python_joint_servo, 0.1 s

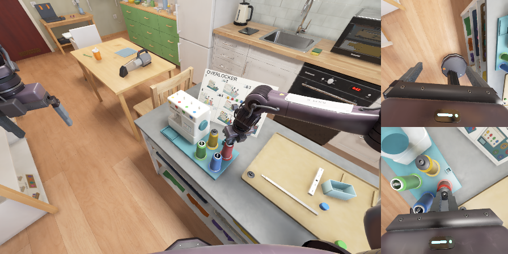R joints 86 50 -102 95 -66 -11 -56, 538 -236 153, 21 4 -98, 17 -99 0, 15. L joints -23 138 20 97 -73 42 138, 466 384 396, -4 0 -100, 29 -96 -1, 110. Torso joints 820. Base. Head -6 48. Camera 135 -7 729, 66 -6 -75, -10 -100 0
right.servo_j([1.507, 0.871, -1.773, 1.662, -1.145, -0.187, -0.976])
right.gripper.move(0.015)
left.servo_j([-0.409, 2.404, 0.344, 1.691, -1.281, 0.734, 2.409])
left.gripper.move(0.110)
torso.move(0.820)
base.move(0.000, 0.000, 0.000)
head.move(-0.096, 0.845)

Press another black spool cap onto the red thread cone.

right.servo_j([1.499, 0.870, -1.774, 1.655, -1.137, -0.189, -0.980])
right.gripper.move(0.000)
